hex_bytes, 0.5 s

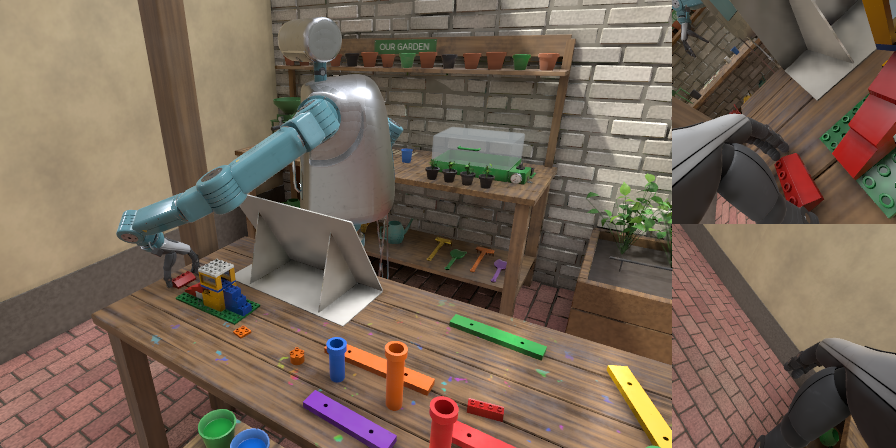R -50 438 1961, 0 100 0, -96 0 30, 96, tips 15 -12 123, 21 106 124, 4 106 125. L -461 632 1101, 0 100 0, -54 0 -84, 76, tips 15 -1 125, 24 -93 126, 6 -92 125. Base. Camera 654, -1 40 92, 100 2 0

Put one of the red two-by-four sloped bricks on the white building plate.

8008008008008008000008008008008008008008008008007FD8028278008008004B27FE7C6801800833800800846800800800800
